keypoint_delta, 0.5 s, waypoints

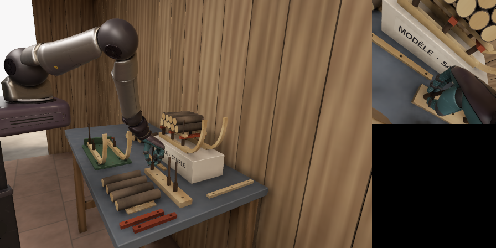R -128 409 917, -8 100 -5, 84 9 53, 7, tips 15 35 124, 24 56 125, 7 58 125, -10 40 62, -21 39 56. Base. Camera 465, 1 24 97, 100 -4 0

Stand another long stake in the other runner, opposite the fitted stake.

R489442511510501501495499496t502512496i498492497m500493497r500500496l500501497
